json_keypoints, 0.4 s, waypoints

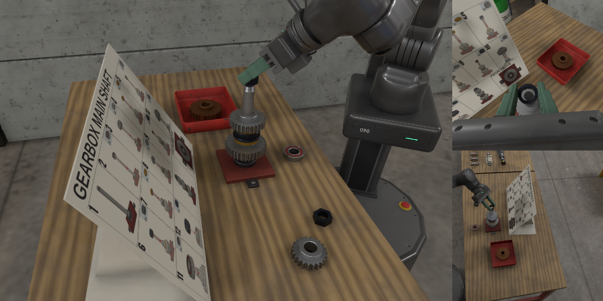R 515 -347 229, -12 -70 -71, -99 16 0, 31. Base. Camera 1137 -200 537, -75 -23 -61, -31 95 2
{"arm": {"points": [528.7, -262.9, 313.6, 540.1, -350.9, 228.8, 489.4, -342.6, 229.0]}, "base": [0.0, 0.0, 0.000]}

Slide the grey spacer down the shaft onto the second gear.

{"arm": {"points": [528.9, -262.7, 279.1, 525.0, -348.2, 194.4, 505.2, -345.0, 194.5]}}
